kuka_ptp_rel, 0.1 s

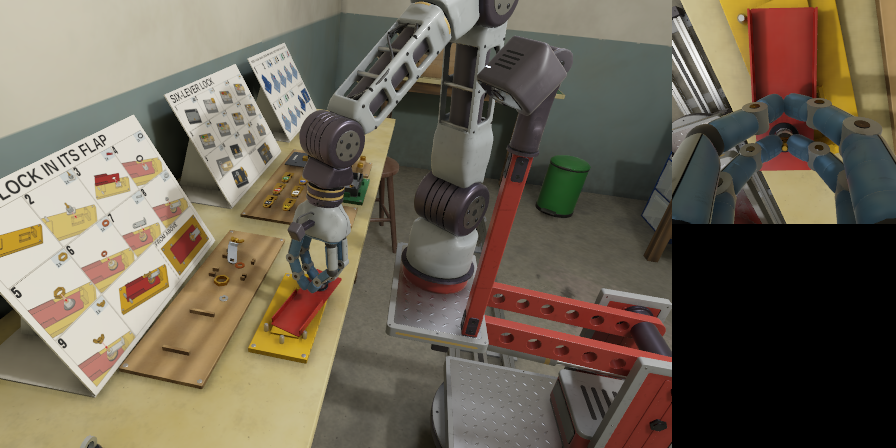R joints -52 3 127 3 45 67, 559 316 64, 3 9 -100, 95 -30 0, 0, tips 18 -6 146, 18 7 146, -18 9 147, -18 -9 146. Torso joints 245. Base. Camera 440 942 539, 12 -86 -49, -98 -19 8

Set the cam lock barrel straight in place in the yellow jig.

PTP_REL {A1 0.50, A2 0.37, A3 -0.45, A4 0.42, A5 0.34, A6 -2.68}
